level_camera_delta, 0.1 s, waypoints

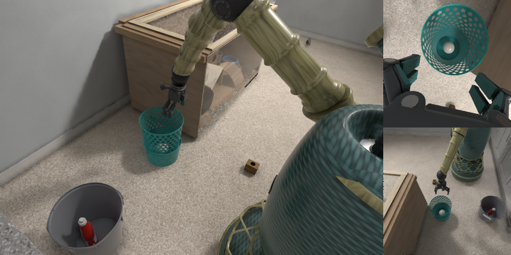R -41 737 940, -13 99 11, 48 -3 88, 112. Camera 1161, 5 67 74, 100 -7 0

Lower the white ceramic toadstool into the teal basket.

done
